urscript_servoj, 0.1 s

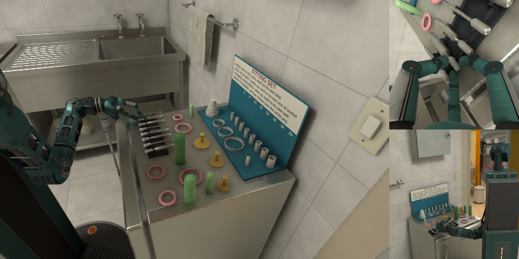R joints -107 8 104 -83 -74 -113, 168 446 34, 63 43 -65, -54 -36 -76, 20, tips 0 -19 152, 16 9 152, -16 9 152. Torso joints 613. Base. Camera 600 -256 588, -19 77 -61, 97 25 2
servoj([-1.8609, 0.1353, 1.8197, -1.4509, -1.2927, -1.9738])
rq_move(220)
set_thumb([0.000, -0.019, 0.152])
set_index([0.016, 0.009, 0.152])
set_middle([-0.016, 0.009, 0.152])
set_torso([0.613])
set_base([0.000, 0.000, 0.0000])

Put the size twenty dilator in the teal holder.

servoj([-1.8466, 0.1370, 1.8039, -1.4497, -1.2764, -1.9595])
set_index([0.016, 0.010, 0.153])
set_middle([-0.016, 0.010, 0.153])
set_base([0.000, 0.000, -0.0005])
